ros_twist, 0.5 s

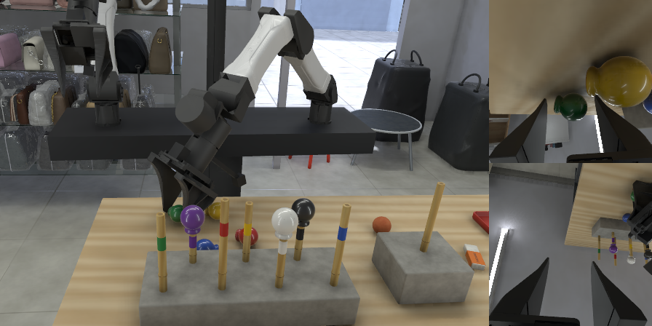R 379 -301 1031, 80 0 -60, 1 100 0, 58. L 478 -127 814, 36 -57 -73, 85 52 1, 66. Camera 1199 -142 1252, -89 18 -41, 17 98 5

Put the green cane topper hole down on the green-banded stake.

right_twist: {linear: {x: 0.042, y: 0.061, z: -0.036}, angular: {x: -0.08, y: 0.32, z: 0.18}}
right_gripper: {position: 0.058}
left_twist: {linear: {x: -0.004, y: 0.008, z: 0.019}, angular: {x: 0.01, y: 0.01, z: 0.04}}
left_gripper: {position: 0.066}
